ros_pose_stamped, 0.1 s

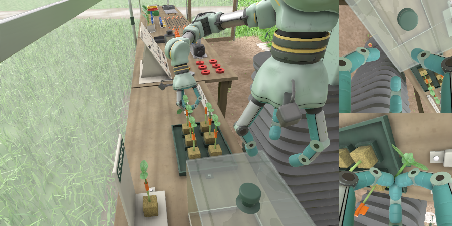R 415 -149 66, -12 39 -92, -69 -69 -20, 2, tips 0 -11 132, 7 4 132, -6 4 132. L 346 334 289, 0 0 -100, 100 1 0, 54, tips 0 35 147, 30 -18 147, -31 -17 147. Base. Camera 520 596 539, -3 -84 -54, -99 8 -7
right_pose: {position: {x: 0.4153, y: -0.1488, z: 0.0664}, orientation: {x: -0.911, y: 0.356, z: 0.128, w: 0.162}}
right_gripper: {position: 0.0020}
right_thumb: {thumb_x: 0.0000, thumb_y: -0.0110, thumb_z: 0.1324}
right_index: {index_x: 0.0073, index_y: 0.0045, index_z: 0.1323}
right_middle: {middle_x: -0.0064, middle_y: 0.0038, middle_z: 0.1324}
left_pose: {position: {x: 0.3463, y: 0.3342, z: 0.2888}, orientation: {x: -0.703, y: -0.711, z: 0.001, w: 0.001}}
left_gripper: {position: 0.0539}
left_thumb: {thumb_x: 0.0000, thumb_y: 0.0347, thumb_z: 0.1468}
left_index: {index_x: 0.0301, index_y: -0.0177, index_z: 0.1469}
left_middle: {middle_x: -0.0308, middle_y: -0.0171, middle_z: 0.1470}
base: {forward: 0.0000, left: 0.0000, turn_left: 0.000}

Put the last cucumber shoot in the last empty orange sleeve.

right_pose: {position: {x: 0.4149, y: -0.1551, z: 0.0814}, orientation: {x: -0.919, y: 0.329, z: 0.110, w: 0.186}}
right_gripper: {position: 0.0000}
right_thumb: {thumb_x: 0.0000, thumb_y: -0.0093, thumb_z: 0.1309}
right_index: {index_x: 0.0042, index_y: 0.0026, index_z: 0.1304}
right_middle: {middle_x: -0.0033, middle_y: 0.0014, middle_z: 0.1301}
left_pose: {position: {x: 0.3461, y: 0.3343, z: 0.2888}, orientation: {x: -0.703, y: -0.711, z: 0.001, w: 0.001}}
left_gripper: {position: 0.0543}
left_thumb: {thumb_x: 0.0000, thumb_y: 0.0349, thumb_z: 0.1469}
left_index: {index_x: 0.0300, index_y: -0.0177, index_z: 0.1470}
left_middle: {middle_x: -0.0306, middle_y: -0.0171, middle_z: 0.1471}
base: {forward: 0.0001, left: 0.0001, turn_left: 0.000}
